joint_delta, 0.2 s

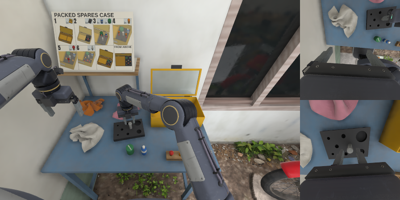R joints -31 69 11 50 -28 75 34, 546 125 89, 1 -1 -100, 21 -98 1, 38. L joints -9 7 -15 83 -18 89 -6, 411 345 313, 0 0 -100, 1 -100 0, 110. Torso joints 475. Base. Head 0 41. Camera 57 2 697, 75 0 -66, 0 -100 0

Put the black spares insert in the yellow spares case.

R505513496507499480504500 B500500500
